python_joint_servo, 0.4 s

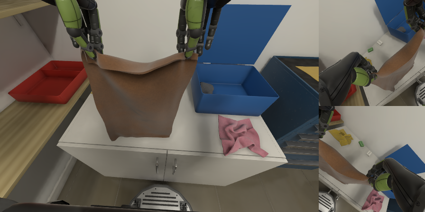R joints 149 29 -98 107 114 -83 69, 356 -44 456, -5 -1 -100, 99 15 -5, 0, tips 15 46 122, 26 55 125, 4 57 125, -12 51 122, -28 52 110. L joints 135 50 -80 114 107 -96 58, 355 160 456, -4 -1 -100, -98 20 4, 0, tips 16 -39 124, 22 -53 126, 2 -53 126, -13 -47 121, -28 -49 109. Torso joints 388. Base. Head 3 49. Camera 99 4 574, 66 3 -75, 5 -100 0
right.servo_j([2.600, 0.501, -1.711, 1.868, 1.981, -1.453, 1.210])
right.gripper.move(0.000)
right.move_thumb(0.015, 0.046, 0.122)
right.move_index(0.026, 0.055, 0.125)
right.move_middle(0.004, 0.057, 0.125)
right.move_ring(-0.012, 0.051, 0.122)
right.move_little(-0.028, 0.052, 0.110)
left.servo_j([2.348, 0.872, -1.402, 1.993, 1.861, -1.680, 1.014])
left.gripper.move(0.000)
left.move_thumb(0.016, -0.039, 0.124)
left.move_index(0.022, -0.053, 0.126)
left.move_middle(0.002, -0.053, 0.126)
left.move_ring(-0.013, -0.047, 0.121)
left.move_little(-0.028, -0.049, 0.109)
torso.move(0.388)
base.move(0.000, 0.000, 0.000)
head.move(0.049, 0.850)

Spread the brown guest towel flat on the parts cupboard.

right.servo_j([2.607, 0.513, -1.698, 1.896, 1.992, -1.441, 1.196])
right.move_thumb(0.019, 0.072, 0.107)
right.move_index(0.020, 0.039, 0.117)
right.move_middle(0.005, 0.047, 0.120)
left.servo_j([2.367, 0.860, -1.392, 1.998, 1.880, -1.712, 1.005])
left.move_thumb(0.019, -0.073, 0.107)
left.move_index(0.019, -0.030, 0.116)
left.move_middle(0.004, -0.042, 0.120)
left.move_ring(-0.013, -0.047, 0.122)
left.move_little(-0.027, -0.050, 0.109)
head.move(0.048, 0.850)
